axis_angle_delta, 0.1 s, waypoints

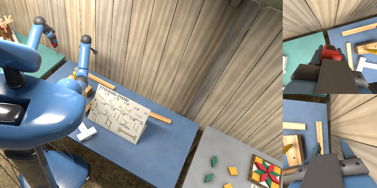R 753 -162 246, 37 13 -92, 91 -27 33, 66. L 782 82 308, 31 -23 -92, -76 -64 -9, 46. Base. Camera -657 -482 1544, 63 -9 -77, 4 -99 15

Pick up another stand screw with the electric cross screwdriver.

right position: -1.7 -6.1 -9.0; rotation: -0.22 0.86 -0.46 13.2
left position: 0.0 0.0 0.1; gripper: 3.6
base: 0.0 0.0 0.0
